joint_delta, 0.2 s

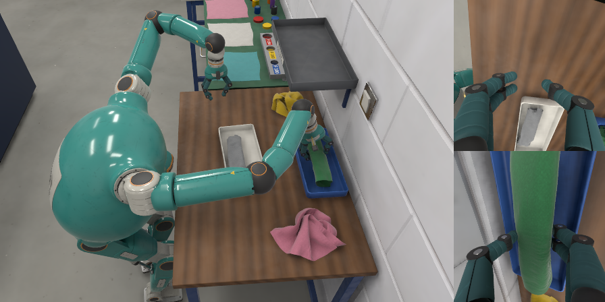R joints 118 40 -72 64 73 -84 -120, 711 -93 64, 38 -7 -92, -91 16 -39, 36, tips 0 -26 145, 12 28 146, -12 27 146. L joints 141 95 -95 123 -67 90 55, 413 275 117, 0 0 -100, 100 -1 0, 40, tips 0 29 145, 12 -28 147, -12 -28 147. Torso joints 368. Base. Camera 176 -873 1045, 16 66 -74, 97 -24 -1

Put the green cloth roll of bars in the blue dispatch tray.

R500485506463524483474485t500521492i500484495m500482495 L500501500501500500500501t500500500i500500500m500500500 B500500500
